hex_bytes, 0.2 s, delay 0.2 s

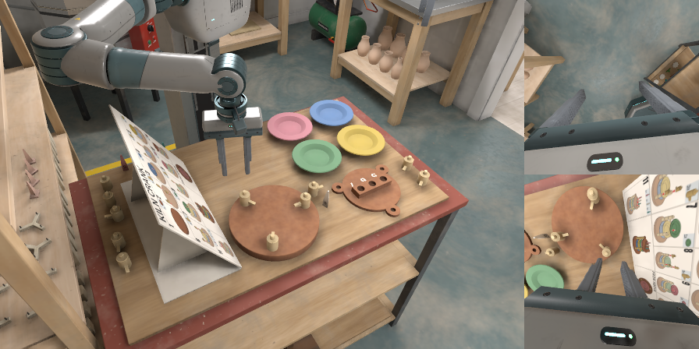R -69 658 686, 0 100 1, -99 0 -11, 44. L 655 649 1575, 1 100 0, -20 0 -98, 128. Base. Camera 1640, 0 70 71, 100 1 0

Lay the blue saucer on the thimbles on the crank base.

7F37ED7F97FA806800A7180E7EE8127FA7FB80000089FA7D6AC
